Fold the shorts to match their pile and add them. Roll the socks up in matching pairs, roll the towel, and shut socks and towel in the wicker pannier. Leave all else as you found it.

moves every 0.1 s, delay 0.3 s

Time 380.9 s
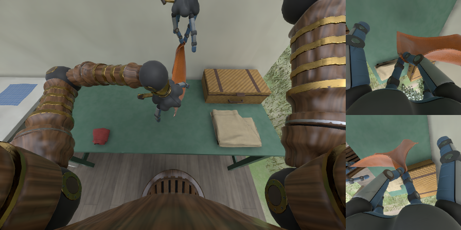C556 R514573422500600499592500540000t500490682i616500677m500508683r385500677e582516343 L499615345519590539427486567000t500511682i615500677m500493683r385500677e391577341 E500556

R505511497500504501500 L465495507496508503500
R505511496500504500500 L466496508496509503500
R504511496500505500500 L467495509496509503500
R504510496500505500500 L468495509496508503500
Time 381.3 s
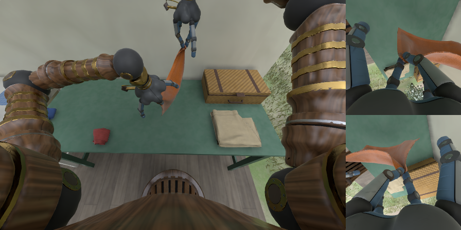C556 R516578421499600500594500534000t500490682i616500677m500508683r385500677e587520344 L482613347520593531437488577000t500511682i615500677m500492683r385500677e370572327 E500556

R505510497500504500500 L470496510496508503500
R504510497500504500500 L471496510497508502500
R503510496500504500500 L473495511497508502500
R502509495500505500500 L474495511496508503500e491496489
